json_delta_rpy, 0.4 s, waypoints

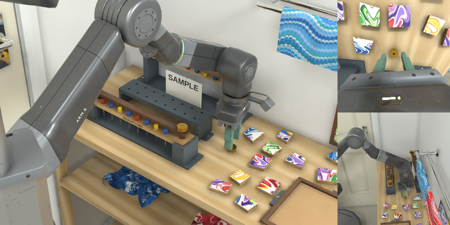R 233 -640 37, 0 0 -100, -60 80 0, 40. Camera -747 37 944, 73 -37 -57, -44 -90 1

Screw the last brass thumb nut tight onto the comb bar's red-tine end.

{"arm": {"position": {"x": -0.3, "y": 0.0, "z": -22.6}}}
